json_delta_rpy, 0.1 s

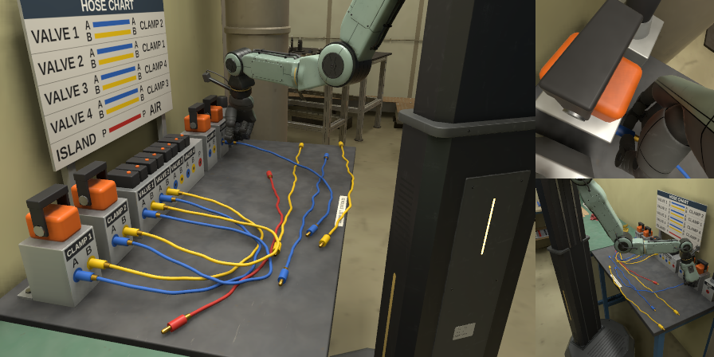R 552 309 43, -29 33 -90, 76 -49 -43, 0, tips 20 46 127, 25 72 130, 8 54 76, -14 52 68. Base. Camera -693 541 462, 89 -25 -39, -27 -96 0

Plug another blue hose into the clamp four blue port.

{"arm": {"position": {"x": 0.6, "y": 2.3, "z": 0.1}, "rotation": {"roll": -0.5, "pitch": 0.2, "yaw": -1.0}}}
